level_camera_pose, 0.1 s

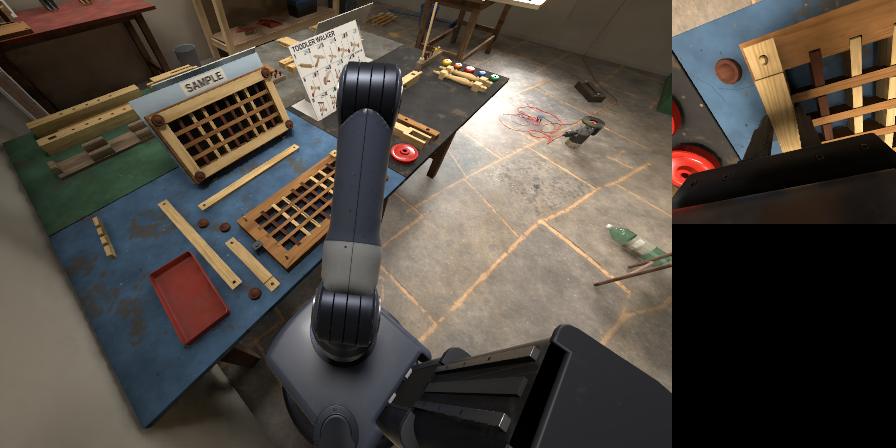R 89 608 667, 0 100 0, -67 0 -74, 31. Base. Head -46 56. Camera 664, 0 83 56, 100 0 0
R522652417500600500433500426031 B500500500 E500500

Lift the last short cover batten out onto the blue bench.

R522647417500600500433500426018
